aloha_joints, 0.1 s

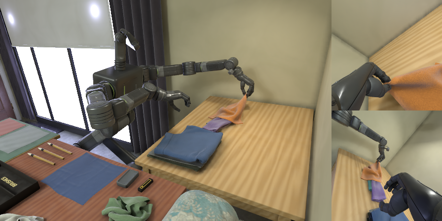R joints 106 48 -91 135 -142 47 -114, 451 -8 937, 33 34 -88, 62 63 47, 36, tips 15 21 124, 21 72 125, 4 73 125, -12 73 121, -27 76 109. L joints 99 42 -75 53 74 -64 11, 722 383 892, 0 -1 -100, -100 -1 0, 0, tips 14 -41 124, 22 -52 126, 7 -51 126, -12 -47 122, -27 -48 109. Torso joints 170. Base. Camera 916 -1047 1413, -44 81 -40, 89 45 -7
[1.729, 0.736, -1.317, 0.924, 1.298, -1.109, 0.195, 0.00, 0.014, -0.041, 0.124, 0.022, -0.052, 0.126, 0.007, -0.051, 0.126, -0.012, -0.047, 0.122, -0.027, -0.048, 0.109, 1.851, 0.829, -1.594, 2.360, -2.471, 0.828, -1.988, 0.38, 0.015, 0.021, 0.124, 0.021, 0.072, 0.125, 0.004, 0.073, 0.125, -0.012, 0.073, 0.121, -0.027, 0.076, 0.109, 0.170, 0.000, 0.000, 0.000]

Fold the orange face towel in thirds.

[1.710, 0.634, -1.278, 0.685, 1.375, -1.066, -0.060, 0.00, 0.021, -0.083, 0.098, 0.018, -0.026, 0.112, 0.005, -0.038, 0.118, -0.012, -0.048, 0.122, -0.027, -0.048, 0.109, 1.851, 0.830, -1.594, 2.360, -2.471, 0.827, -1.988, 0.38, 0.015, 0.021, 0.124, 0.021, 0.072, 0.125, 0.004, 0.074, 0.125, -0.012, 0.073, 0.121, -0.027, 0.075, 0.109, 0.170, 0.000, 0.000, 0.000]
